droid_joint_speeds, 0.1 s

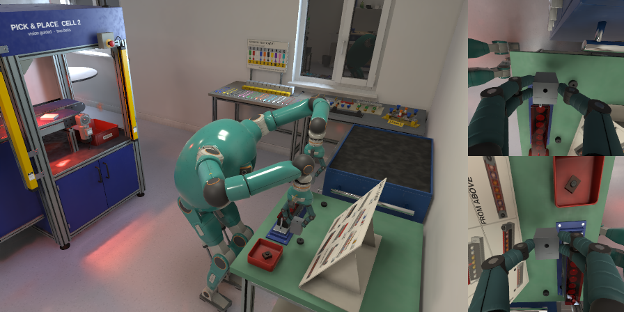R joints 108 81 -58 98 -78 104 46, 513 -294 133, 2 1 -100, -100 0 -2, 35, tips 0 -25 145, 12 26 147, -12 26 147. L joints 136 60 -85 110 -66 87 79, 442 83 128, 1 0 -100, 100 2 1, 35, tips 0 25 145, 12 -26 146, -12 -26 146. Torso joints 383. Base. Camera 773 -1204 874, -45 77 -46, 86 51 1

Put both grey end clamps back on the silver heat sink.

[0.02, 0.19, 0.16, 0.74, 0.33, -0.01, 0.63, 0.84, 0.000, 0.000, 0.000, 0.000, 0.000, 0.000, 0.000, 0.000, 0.000, 0.12, -0.53, 0.07, -0.34, 0.07, 0.03, 0.24, 0.84, 0.000, 0.000, 0.000, 0.000, 0.000, 0.000, 0.000, 0.000, 0.000, -0.001, 0.000, 0.000, 0.00]
